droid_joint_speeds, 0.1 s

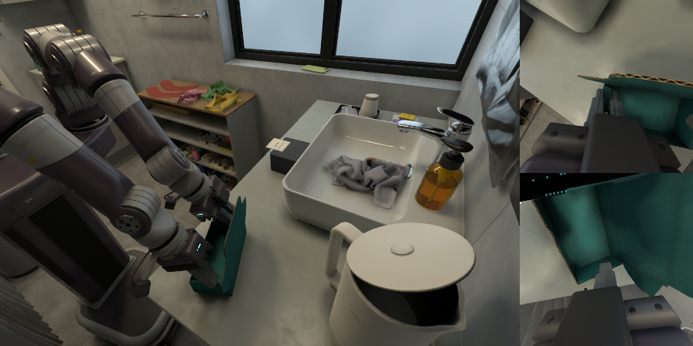R joints -10 61 -9 95 -13 10 -74, 603 -100 61, 40 3 -92, 91 11 40, 0. L joints -22 40 41 54 -39 35 61, 588 58 71, 38 24 -89, 17 -97 -18, 14. Torso joints 702. Base. Camera 816 -294 559, -28 71 -64, 95 31 -7

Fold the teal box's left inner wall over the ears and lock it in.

[0.00, 0.01, 0.00, -0.01, 0.01, 0.00, -0.01, 1.00, 0.11, -0.04, 0.11, 0.08, 0.11, -0.41, -0.02, 0.78, 0.000, 0.000, 0.000, 0.00]
